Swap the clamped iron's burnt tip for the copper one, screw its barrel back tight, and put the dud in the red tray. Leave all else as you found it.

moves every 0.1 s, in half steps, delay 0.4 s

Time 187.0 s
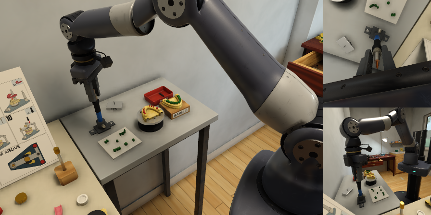C537 R440618423501600500484500401022e507532379

R502498501502390501500
R502498501502390501500
R501498498500390500500
R503500499500392500500
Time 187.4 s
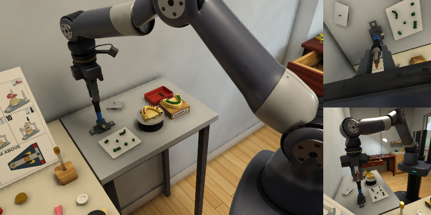C537 R440618423500600499570499428022e507532379

R503500499502390501500
R503498499502396501500
R501498498500436500500
R502498501500476500500
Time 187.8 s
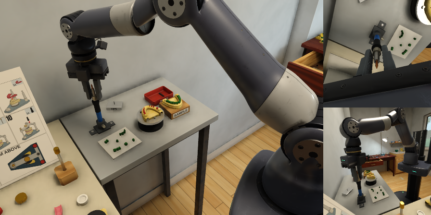C537 R440618423500600499600500492022e507532379

hold
R503498499
R501498498500506500485
R501498498500530500500
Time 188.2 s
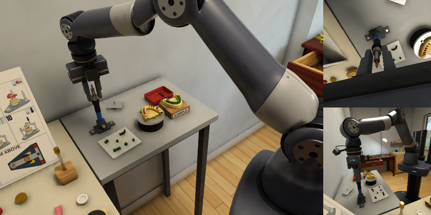C537 R440618423500600500587500550022e507532379

R503500499500556500500
R503500499500582500500
R503500499500602500500
R503500499500610500500
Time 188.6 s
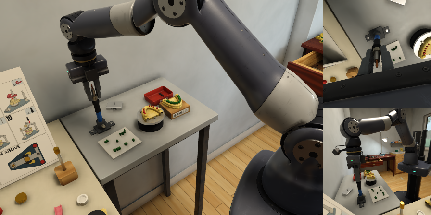C537 R440618423500600500589500547016e507532379

R504500500498610499500
R504500500500610500500
R504500500500610500500
R505500498498610499500
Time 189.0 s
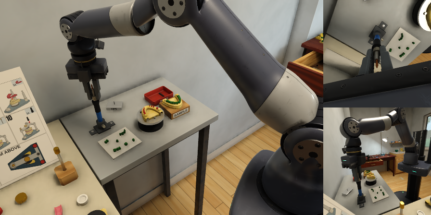C537 R440618423500600500599500483015e507532379

R505500498498606499500
R505500498500580500500
R505500498500552500500
R505500498498540499500
